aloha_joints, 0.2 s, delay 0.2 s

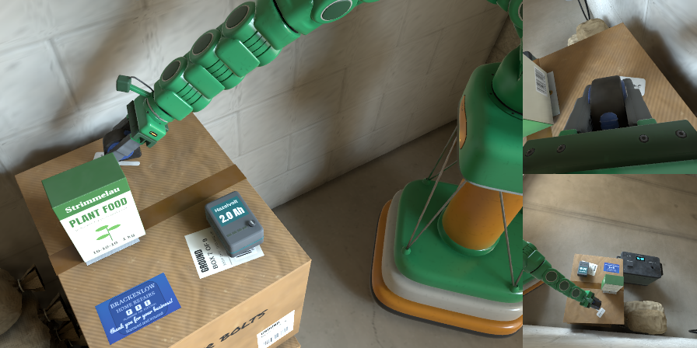R joints 6 20 -24 16 122 3 79, 894 375 854, 69 41 -60, 52 -86 0, 36. Camera 433 938 1608, 15 -60 -79, -97 -25 0
[0.110, 0.342, -0.419, 0.278, 2.129, 0.059, 1.386, 0.39]

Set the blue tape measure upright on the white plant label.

[0.043, 0.365, -0.391, 0.252, 2.189, -0.034, 1.432, 0.32]
